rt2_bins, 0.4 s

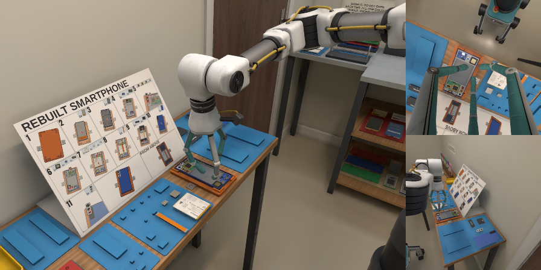R 480 -61 64, -7 -10 -99, 17 98 -11, 31, tips 0 -22 199, 19 12 200, -19 11 199. Base. Camera 149 524 612, 44 -72 -54, -85 -53 1

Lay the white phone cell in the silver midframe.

0 128 147 125 135 122 137 160 128 112 128 141 135 128 115 136 128 128 128 128
